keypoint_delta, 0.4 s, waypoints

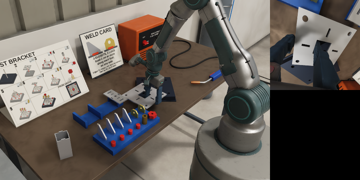R 76 777 1122, -12 99 10, -74 -16 65, 59. Base. Camera 1640, 1 55 83, 100 -1 0

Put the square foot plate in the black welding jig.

R526500488500498514495502472 B500500500
